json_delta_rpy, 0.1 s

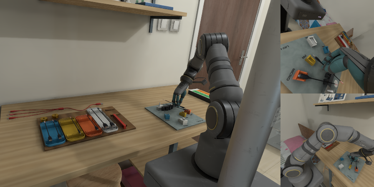R 430 -196 56, 3 -6 -100, -9 99 -6, 1, tips 13 33 104, 20 45 105, 6 46 105. Base. Camera -179 476 409, 77 -54 -33, -55 -83 9

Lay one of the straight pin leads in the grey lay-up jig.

{"arm": {"position": {"x": 0.3, "y": -0.1, "z": -5.6}, "grip": 0.00}}
